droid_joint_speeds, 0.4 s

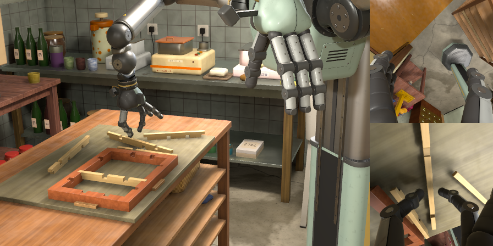R joints 99 69 -122 111 -73 -4 -77, 396 -416 69, -11 -5 -99, -88 -45 12, 24, tips 0 -22 145, 23 103 129, 0 20 147, -23 103 129. L joints -11 141 2 94 -71 48 -161, 452 509 424, 0 0 -100, 0 -100 0, 126, tips 0 76 145, 23 -74 147, 0 -74 147, -23 -74 147. Torso joints 843. Base. Camera 874 1174 628, -36 -88 -31, -92 39 -2

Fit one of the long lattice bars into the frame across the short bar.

[-0.07, -0.03, -0.02, -0.05, 0.07, -0.05, -0.02, 0.81, 0.000, 0.000, 0.000, 0.000, 0.000, 0.000, 0.000, 0.000, 0.000, 0.000, 0.000, 0.000, 0.00, 0.00, 0.00, 0.00, 0.00, 0.00, 0.00, 0.00, 0.000, 0.000, 0.000, 0.000, 0.000, 0.000, 0.000, 0.000, 0.000, 0.000, 0.000, 0.000, 0.000, 0.000, 0.000, 0.000]
